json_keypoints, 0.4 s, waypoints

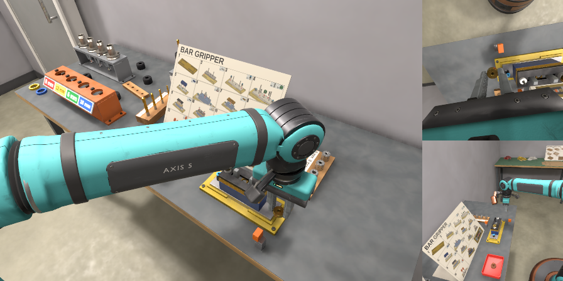R 444 -428 136, 0 -1 -100, 24 97 -1, 24. Camera 90 -457 666, 66 32 -68, 37 -93 -9
{"arm": {"points": [444.3, -427.0, 256.4, 438.9, -449.0, 136.6, 449.3, -406.6, 136.3]}}

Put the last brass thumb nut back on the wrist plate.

{"arm": {"points": [471.5, -406.7, 273.4, 477.6, -414.8, 153.4, 465.2, -398.9, 153.4]}}
